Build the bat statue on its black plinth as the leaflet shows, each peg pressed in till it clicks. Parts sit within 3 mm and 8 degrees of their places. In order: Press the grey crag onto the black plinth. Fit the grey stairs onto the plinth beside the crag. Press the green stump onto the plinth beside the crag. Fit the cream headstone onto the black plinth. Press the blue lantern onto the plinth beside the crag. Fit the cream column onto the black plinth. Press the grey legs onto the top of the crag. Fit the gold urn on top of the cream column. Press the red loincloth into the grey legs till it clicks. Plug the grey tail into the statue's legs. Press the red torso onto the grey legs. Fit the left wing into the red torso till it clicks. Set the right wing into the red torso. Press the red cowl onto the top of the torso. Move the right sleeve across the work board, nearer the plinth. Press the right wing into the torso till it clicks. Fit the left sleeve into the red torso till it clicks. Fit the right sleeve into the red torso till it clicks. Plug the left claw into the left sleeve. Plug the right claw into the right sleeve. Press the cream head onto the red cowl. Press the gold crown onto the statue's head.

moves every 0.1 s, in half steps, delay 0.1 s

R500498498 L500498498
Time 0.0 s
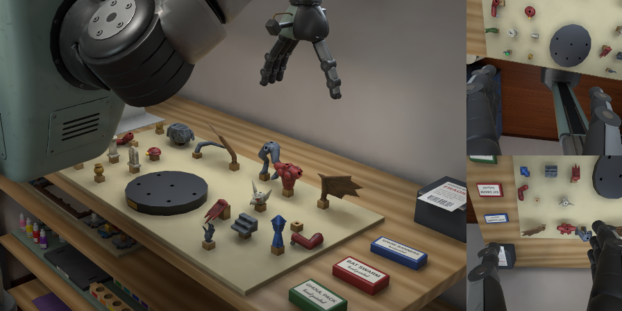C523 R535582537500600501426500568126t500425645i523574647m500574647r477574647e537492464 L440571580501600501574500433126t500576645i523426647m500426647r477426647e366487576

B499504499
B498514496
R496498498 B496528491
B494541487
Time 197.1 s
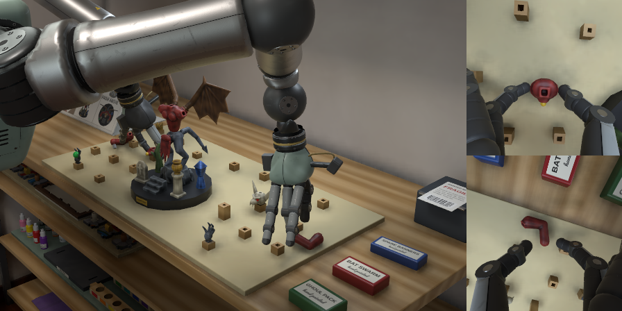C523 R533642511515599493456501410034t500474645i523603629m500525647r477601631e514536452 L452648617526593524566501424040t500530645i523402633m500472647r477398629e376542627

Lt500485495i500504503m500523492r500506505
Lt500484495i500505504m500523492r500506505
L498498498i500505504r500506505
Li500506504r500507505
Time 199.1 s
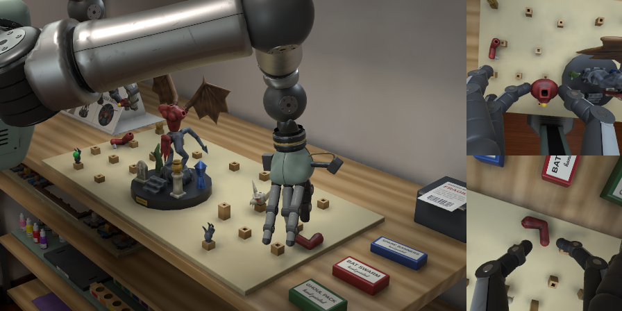C523 R534642511515599493456501410034t500474645i523603629m500525647r477601631e514536452 L440609597526593525569500427037t500528644i523423645m500474646r477422645e367516620

L530438428e545436440
L545446432498496500500e554456445
L557454439500496500500
L567468450500496500500
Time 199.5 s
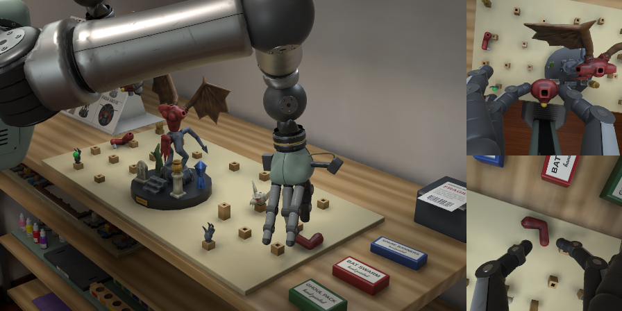C523 R534641511515599493456501410034t500474645i523603629m500525647r477601631e514536452 L446596581525593526571500430037t500528644i523423645m500474646r477422645e376502607

L572482463498496500500
L568500476
L555514490
L538524498
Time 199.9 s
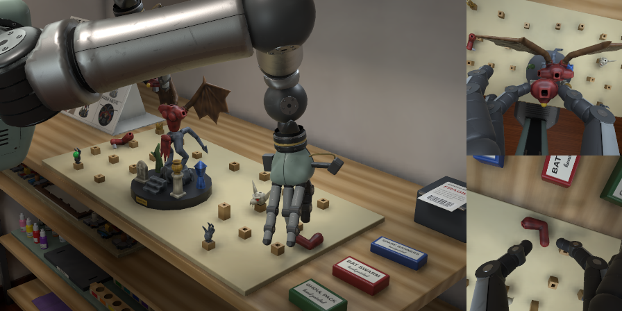C523 R534642511515599493456501410034t500474645i523603629m500525647r477601631e514536452 L462592572524593526573501432037t500528644i523423645m500474646r477422645e390500597

L516524500
L504518500
L500508500
hold
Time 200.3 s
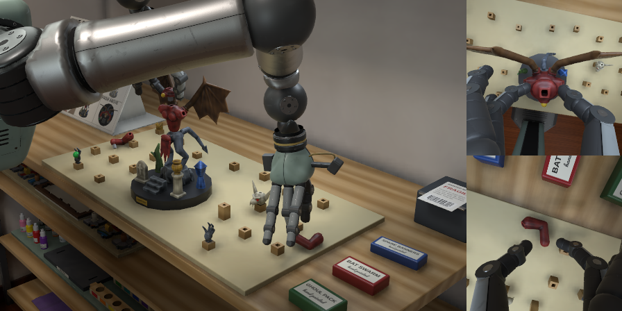C523 R534642511515599493456501410034t500474645i523603629m500525647r477601631e514536452 L468597572524593526573500432037t500528644i523423645m500474646r477422645e396503596

hold
L496500500502500500500
L496504500504500498500
L498506500
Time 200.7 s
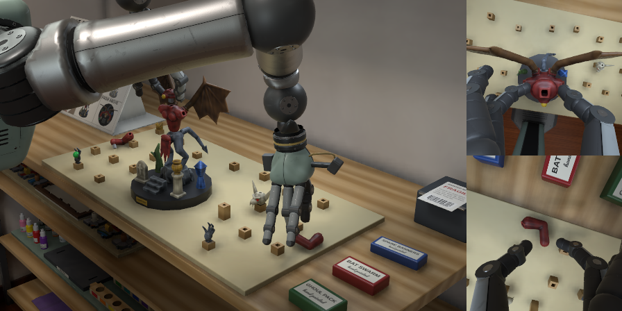C523 R534642511515599493456501410034t500474645i523603629m500525647r477601631e514536452 L468597572524593527573501432037t500528644i523423645m500474646r477422645e397503595

L498506498
L496504500
L496504500
L496504500
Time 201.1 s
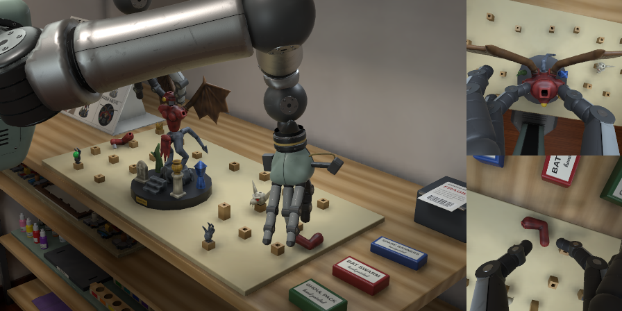C523 R534642511515599493456501410034t500474645i523603629m500525647r477601631e514536452 L468599572525593528573501432037t500528644i523423645m500474646r477422645e398504595

L496504498
hold
hold
hold
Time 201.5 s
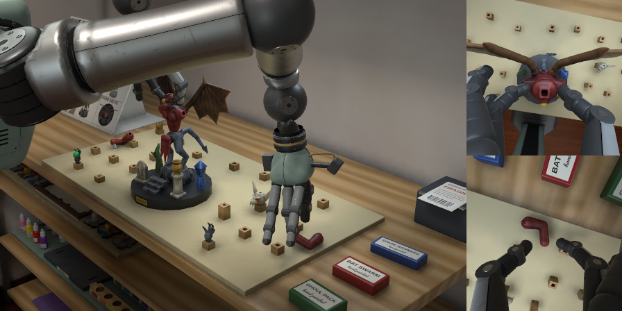C523 R534642511515599493456501410034t500474645i523603629m500525647r477601631e514536452 L468600572525593528573501432037t500528644i523423645m500474646r477422645e398504596

L498504500
L498508500t500489497m500518495
Lt500496499m500506499
Lt500501500m500499500
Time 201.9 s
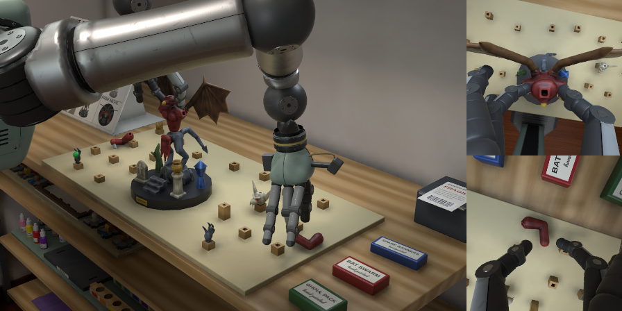C523 R534642511515599493456501410034t500474645i523603629m500525647r477601631e514536452 L468601572525593528573501432037t500528644i523423645m500474646r477422645e399505596

hold
Lt500501500
Lt500501500m500500499
Lt500503500i500495498m500497500r500496498
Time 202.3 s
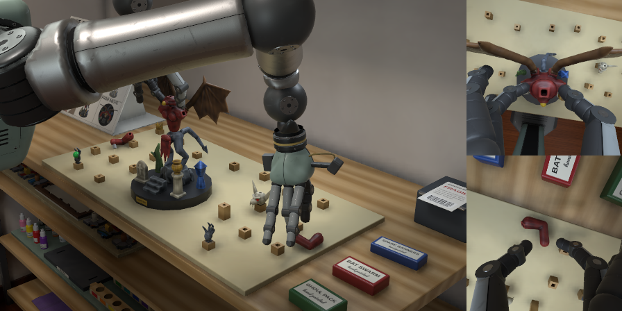C523 R534642511515599493456501410034t500474645i523603629m500525647r477601631e514536452 L468601572525593528573501432041t500530645i523423645m500471646r477422645e399505596

Lt500504500
Lt500503500r500496498
Lt500501500i500489494r500488493
Li500487492r500486492
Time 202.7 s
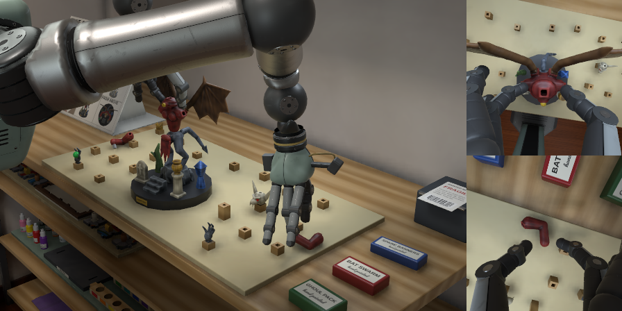C523 R534642511515599493456501410034t500474645i523603629m500525647r477601631e514536452 L468601572525593528573501432046t500533644i523418643m500469646r477418643e399505596

L494492499i500487492r500487491
L494482499i500490493r500489492
L494474501t500501500i500492494r500495496
L496470500t500499500i500493494m500502500r500493494e487484493
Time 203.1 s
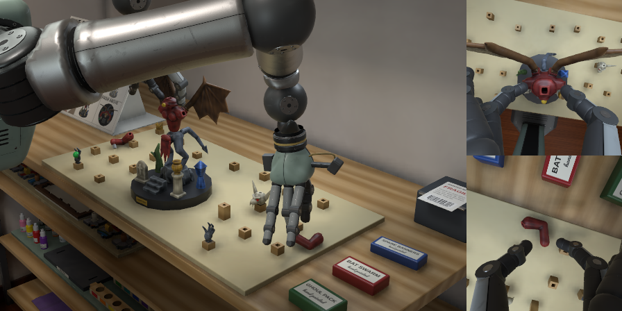C523 R534642511515599493456501410034t500474645i523603629m500525647r477601631e514536452 L468599572525593528573501432047t500533644i523403634m500469646r477403634e398504595

L496476502t500496500i500495496m500505500
L498484504
Lt500496500m500505500r500499499
Lt500496500m500505500
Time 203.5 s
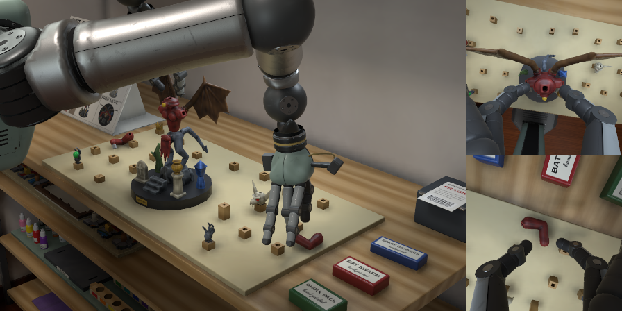C523 R534642511515599493456501410034t500474645i523603629m500525647r477601631e514536452 L468594572525593528573501432040t500530645i523397629m500473646r477397629e395501595

Lt500496500m500505500
L496498500t500496500m500505500
Lt500496500m500505500
Lt500496500m500505500
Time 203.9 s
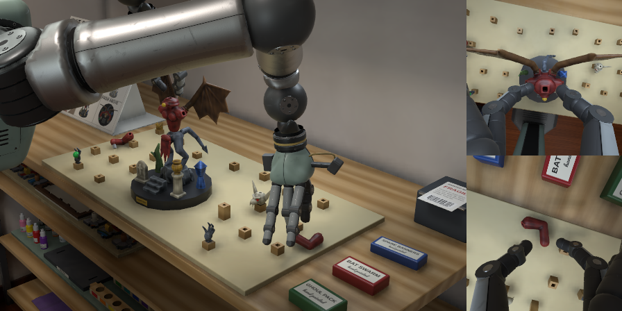C523 R534642511515599493456501410034t500474645i523603629m500525647r477601631e514536452 L468594572525593528573501432030t500526644i523397629m500478646r477398629e395501595

Lt500496500m500505500
Lt500496500m500505500
Lt500496500m500505500
Lt500496500m500505500
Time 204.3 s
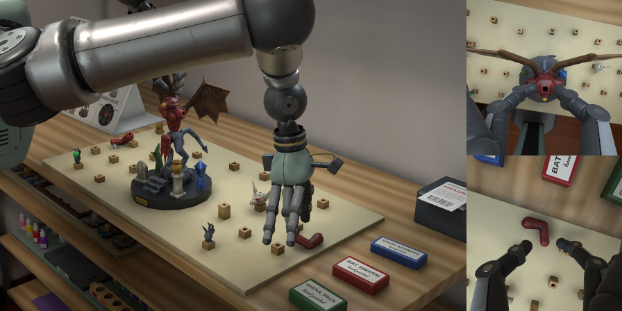C523 R534642511515599493456501410034t500474645i523603629m500525647r477601631e514536452 L468594573525593528573501432020t500522644i523397629m500484646r477397629e395501595

Lt500496500m500505500
Lt500496500m500505500
Lt500496500m500505500
L498500500t500496500m500505500
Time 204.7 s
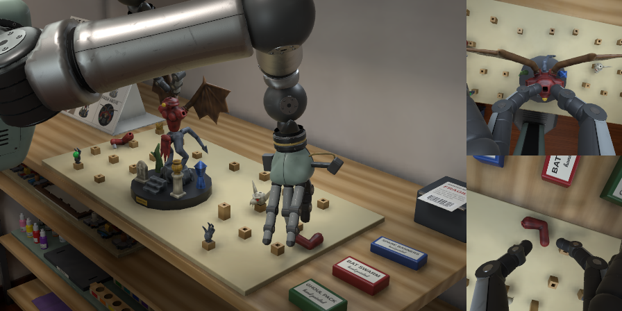C523 R534642511515599493456501410034t500474645i523603629m500525647r477601631e514536452 L468594572525593528573501432010t500518644i523397629m500490647r477397629e395501595

L498508500t500496501m500505500
L496516498t500496501m500504500
L494516499t500496500
L494514501t500495500
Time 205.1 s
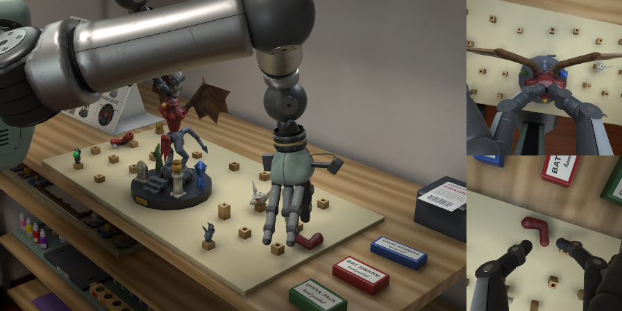C523 R534642511515599493456501410034t500474645i523603629m500525647r477601631e514536452 L468596573525593528573501432000t500513645i523397629m500495646r477397629e396502595

L494520499t500494500
L496524498498502502500
L494528499t500498499m500498501
L492530499t500493497i500502502m500507497r500502501
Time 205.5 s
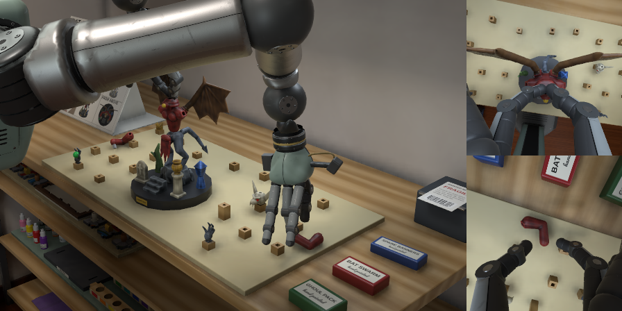C523 R533641511515599493456501410034t500474645i523603629m500525647r477601631e514536452 L468597573526592528573500432000t500510646i523397629m500496645r477397629e396503596

L492532499t500488494i500506505m500516493r500505504
Lt500485493m500521490r500506505
Li500506505r500506505
Li500506505r500506505
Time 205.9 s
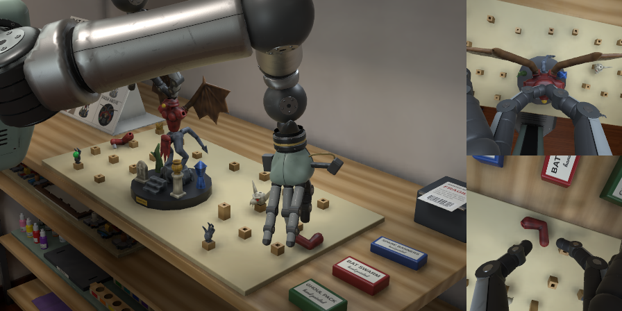C523 R534642510515599493456501410034t500474645i523603629m500525647r477601631e514536452 L468597572527592528573499432000t500509644i523402633m500497644r477402633e396503596

R498500502 L490526501i500507505r500507505
R500512500e504516498 L492520501i500507505r500507504
R502524498e507532495 L494510501m500519491r500505504
R502528498502500500500 L494494501t500491496i500499500m500513494r500499499
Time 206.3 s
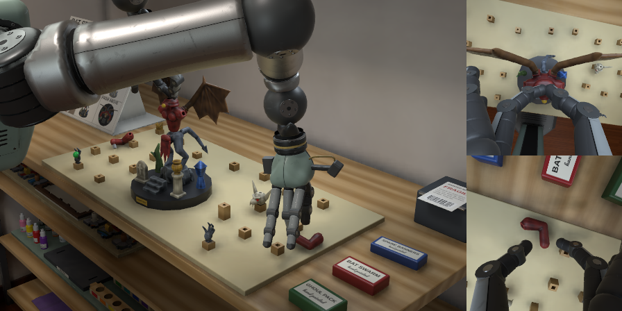C523 R534644510515599493456501410034t500474645i523603629m500525647r477601631e514537452 L468597572527592527573499432000t500509644i523410639m500497644r477411639e396503596

R502526498502500498500 L496480498t500498499i500492494m500500499r500491494
R498520498 L498478498t500504500i500491493m500492501
R498514498e504520502 Lt500504501i500492494m500492502r500492493
Li500493494r500496497
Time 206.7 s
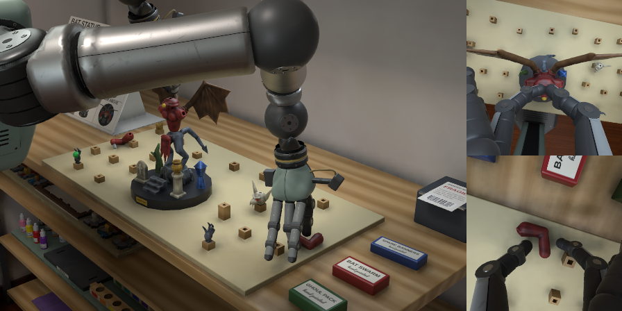C523 R535649510516599494456502410034t500474645i523603629m500525647r477601631e515542451 L468594572525593527573501432000t500511644i523403634m500493645r477404635e395502595

R498502498 Lr500496497
Lm500498500
Rt500501500m500498500r500502498 Lt500501500r500496497
Rt500505500m500494500 Lr500496496
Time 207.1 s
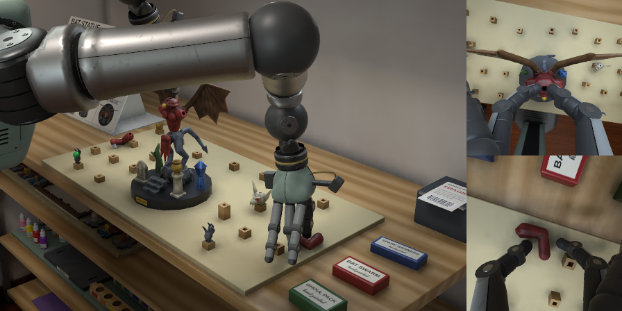C523 R535650510516599494456502410034t500474645i523603629m500525647r477601631e516544451 L468594572525593527573501432007t500513645i523398630m500488647r477402633e395501595

R498498500
Rt500505500m500494500
Rt500505500m500494500
Rt500505500m500494500 Lr500499499
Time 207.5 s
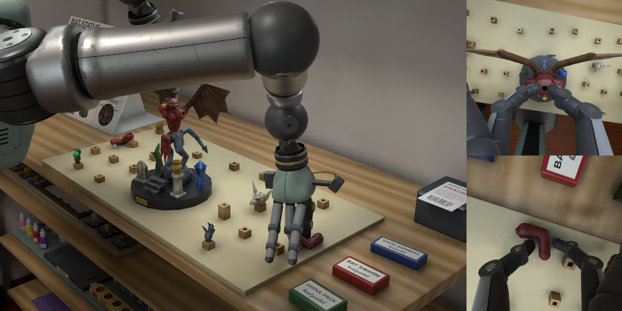C523 R535650510516599494456502410023t500478645i523603629m500519647r477600632e516544451 L468594572525593527573501432008t500514645i523398629m500488646r477398630e395501595

Rt500505500m500494499
Rt500505500m500494499
Rt500505500m500494500
Rt500503499i500499501m500494498r500502498
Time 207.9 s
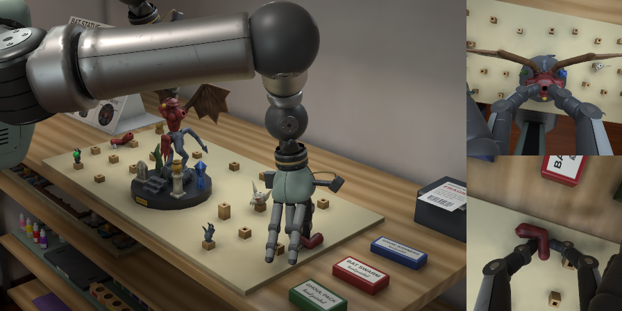C523 R535650510516599494456502410013t500483645i523603629m500514647r477600632e516544451 L468594572525593527573501432008t500514645i523398629m500488646r477398629e395501595

Rt500508497i500496504m500486494r500499500
Rt500513494i500494505m500478489r500496503
Rt500514494i500494505m500479489r500494504
Rt500515493i500494505m500478489r500495503
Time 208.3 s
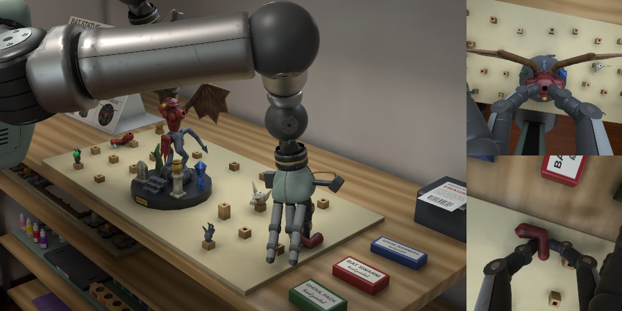C523 R535650510516599494456502410010t500484645i523598633m500512646r477595636e516544451 L468594572525593527573501432008t500514645i523398629m500488646r477398629e395501595

Rt500515494i500494505r500497502
Ri500493505
hold
hold
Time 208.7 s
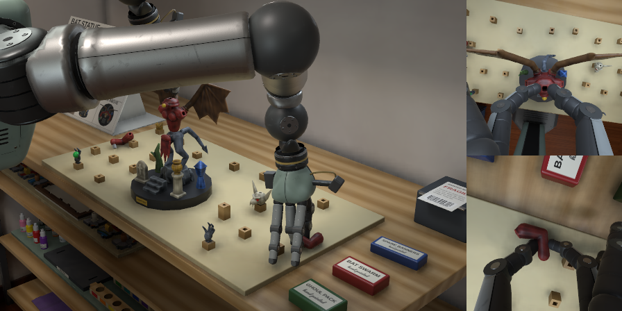C523 R535650510516599494456502410010t500484645i523591639m500511646r477587641e516544451 L468594572525593527573501432008t500514645i523398629m500488646r477398629e395501595

Ri500496503r500502499
R496498500i500495503 L496500500
L494500503
R496498502i500499500
Ri500499500
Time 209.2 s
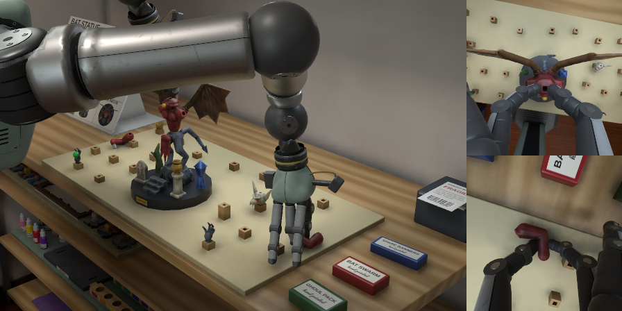C523 R535650510516599494456502410010t500484645i523585642m500511646r477588641e516544451 L468594573525593528573501432008t500514645i523398629m500488646r477398629e395501595

R496498500i500498501
Ri500496502
R498492500 L496492498
R498482500 L493482495498498498500
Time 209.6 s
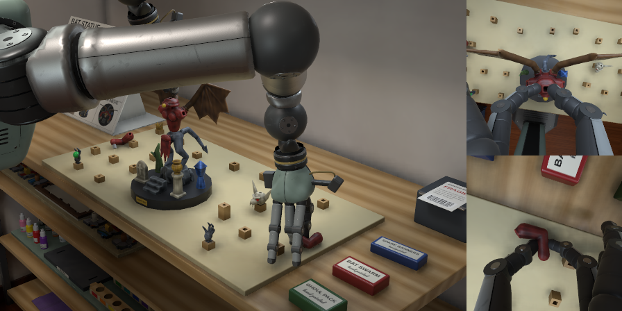C523 R535650510516599494456502410010t500484645i523583643m500511646r477588640e516544451 L468594573525593527573501432008t500514645i523398629m500488646r477398629e395501595

R496472500500504500500i500497501 L488480497493492495500
R494464503502512500500 L481488506489484491500
R493454509504520500500 L473498513483478490500
R491442513504528502500i500498501m500479490 L470508520479474488500
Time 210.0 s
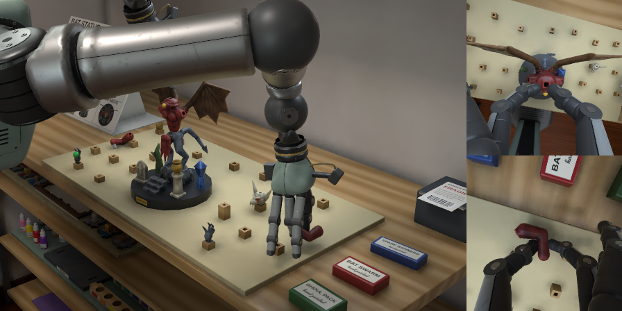C523 R534645511516599494452503412010t500484645i523579645m500511646r477589640e515542450 L466592572526593525577495436008t500514645i523398629m500488646r477398629e391501598

R488430517506532501500 L468516522478472486500
R486422522506534501500e489456511 L468522522479474488500
R485418524506536501500e484442520 L468524520477474491500
R483420526504534502500e483440524 L470524520477472491500e451536544
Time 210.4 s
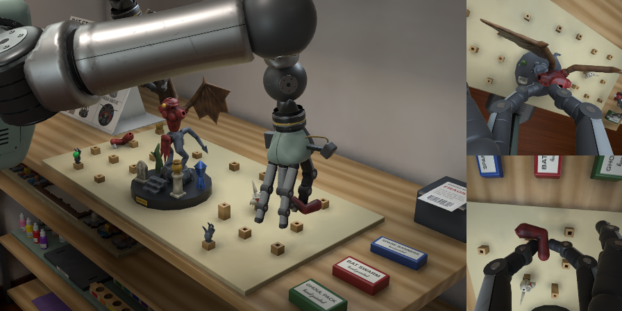C523 R532631514513599496433506426010t500484645i523578645m500511646r477589640e514535449 L460595577531594515587478455008t500514645i523398629m500488646r477398629e381507610

R483422528504534502500e483444524 L472526521477472491500e450536540
R483424530504536502500e479444527 L472528519475472493500
R483428530504536502500e477448527 L474528519475474493500t500496500m500503500
R483430530504536502500e475448527 L474528517475474493500t500495500m500505500
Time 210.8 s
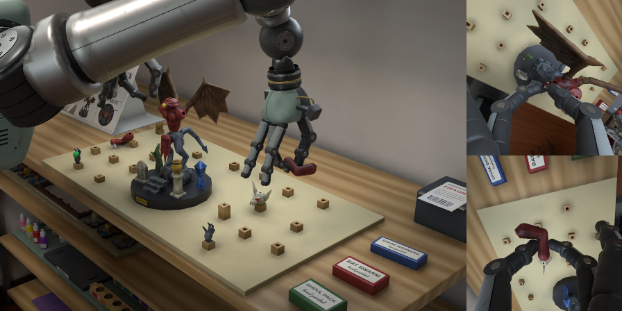C523 R529614521511599497415508447010t500484645i523577645m500511646r477589640e509522454 L454601581535593505592466479008t500514645i523398629m500488646r477398629e370515619

R481432530504536502500e475452527 L476528517475472495500t500495500
R481434530504536502500e471452529 L476530515473474497500t500495500m500505500
R481438530504536504500e471456529 L478532515473474497500t500499499m500501499
R482440534504536504500e473464531 L480534516473474497500t500495498i500502501m500507497r500502502
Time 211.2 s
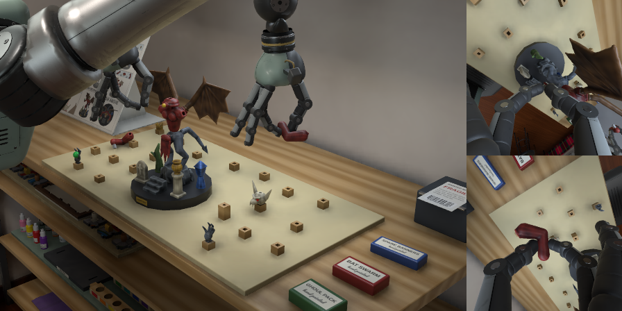C523 R525599527509600497404508473010t500484645i523577645m500511646r477589640e504511459 L449608585539592494592461505000t500509645i523398629m500492647r477398629e358526625

R480442537504536502500e472464533 L482534514473474497500t500490495i500506505m500515493r500504504
R480444535504536502500e472468533 L483536512474474499500t500485493i500506505m500522489r500506505
R480448535504536502500e472472533 L483536510474476501500t500491496i500506505m500513494r500506505
R480452535504536504500e470472538 L485538510472476501500t500498499i500506505m500503499r500506505
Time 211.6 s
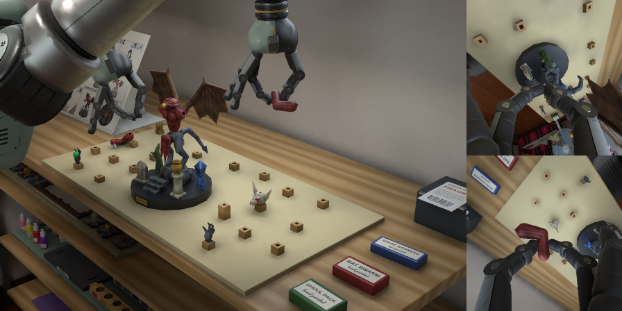C523 R521586535507600499400507500010t500484645i523577645m500511646r477589640e497503465 L446616588543589484588463531000t500507644i523402633m500495646r477401632e348536629

R480456537502536504500e472478539 L489540507472476501500t500499499i500507505m500502499r500506505
R478458539502536504500e471480542 L493544505472476501500t500499499i500507504r500506504
R478464539502536504500e470482540 L496544502472476503500i500503502r500501500
R478466539504536502500e472486539 L498546498472476505500i500501501r500498498
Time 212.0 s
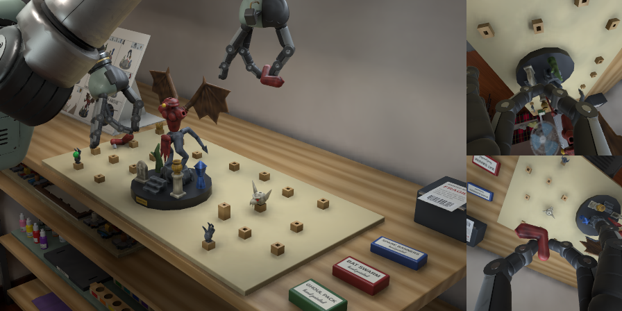C523 R517577544504600500404504528010t500484645i523577645m500511646r477589640e491498472 L443625590546585473580474553000t500508644i523410639m500494646r477408638e340545630

R478470539504536502500e473488541 L503548494472478505500i500499500r500501500
R477474541502536504500e475492543 L509548489472480505500
R477480543502536504500e481500546 L513544488476482505500i500499499r500502502
R477486543502534504500e479502545 L515536486482486504500i500498499
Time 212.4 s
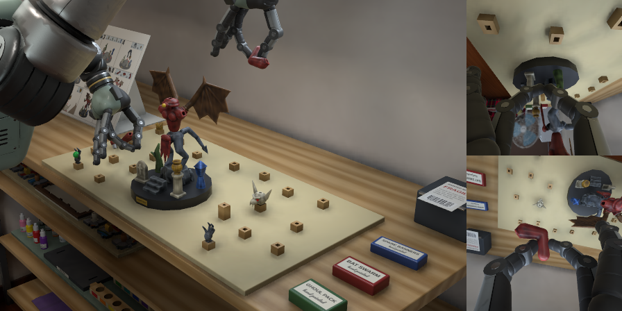C523 R512570554502600501416501554010t500484645i523577645m500511646r477589640e485494481 L444636589548580463571490570000t500508644i523410639m500494646r477409638e340553631

R479492541502534504500e479504543 L513522488490492503500i500499499
R477496541502536504500 L505508491i500499499r500499499
R475502541502536504500e489514544 Li500498498r500498498
R475508541502536504500e487512542 Li500500499
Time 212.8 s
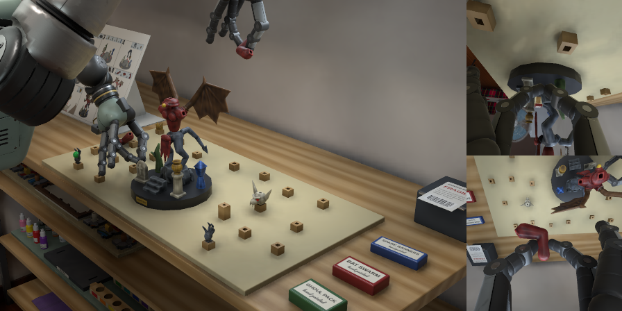C523 R507568564499600503433498574010t500484645i523577645m500511646r477589640e481495489 L447641587548578459566499575000t500508644i523409638m500494646r477409639e343556631

R477514541502536504500e491516543 Li500501500r500501500
R479520541500536504500
R479524541501536506500
R478530537503536506500
